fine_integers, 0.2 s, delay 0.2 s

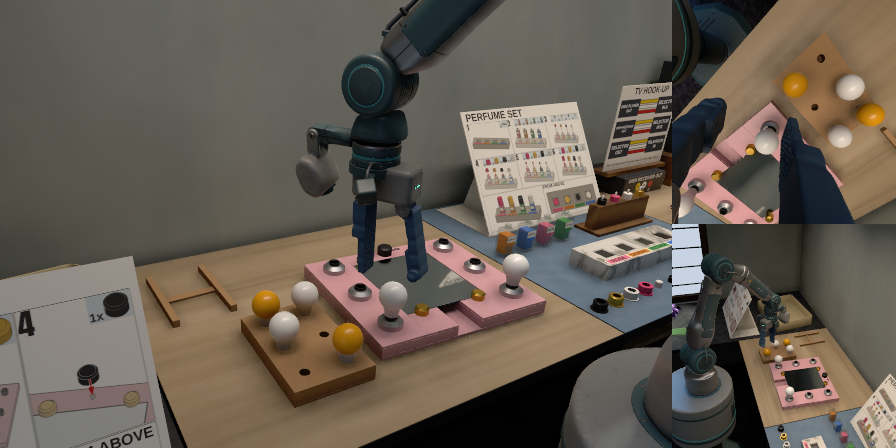R 399 233 167, 0 -1 -100, 81 59 -1, 62. Base. Camera -196 572 514, 83 -40 -39, -42 -91 4
39948,23327,16659,14245,27973,-113,6166,0,0,0

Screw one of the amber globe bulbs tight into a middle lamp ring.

39234,29256,13239,9285,30055,28,6166,-14,-4,1
